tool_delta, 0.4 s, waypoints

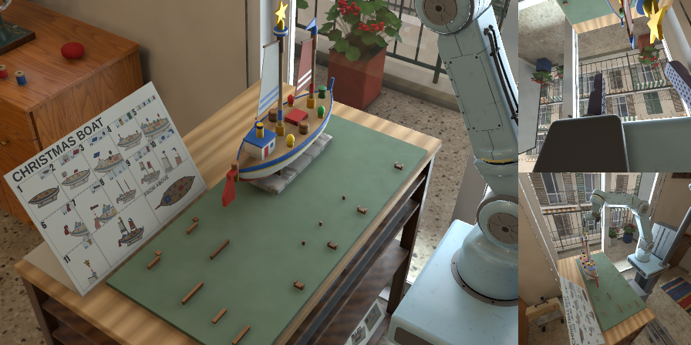R 104 536 1207, 26 89 37, -81 0 59, 72. Base. Camera 1054, 0 65 76, 100 0 0

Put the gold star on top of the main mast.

R500418502500500500501 B500500500
